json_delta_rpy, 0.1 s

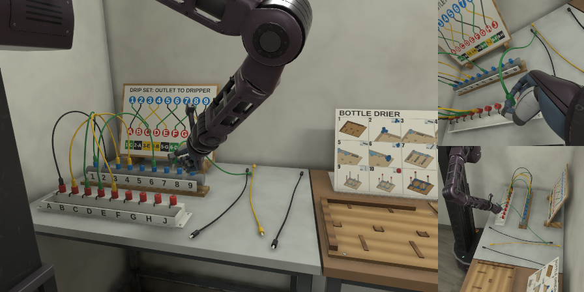R 315 -153 175, -4 90 -44, 85 -21 -49, 3, tips 16 28 90, 15 48 92, 6 38 52, -9 36 47, -18 35 42. Base. Camera -335 -496 420, 92 30 -27, 31 -95 -1

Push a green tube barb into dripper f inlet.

{"arm": {"position": {"x": 0.8, "y": 11.8, "z": -3.2}, "rotation": {"roll": 1.0, "pitch": -2.1, "yaw": 3.0}, "grip": 0.01, "index": {"index_x": -0.2, "index_y": 1.0, "index_z": 0.0}}}
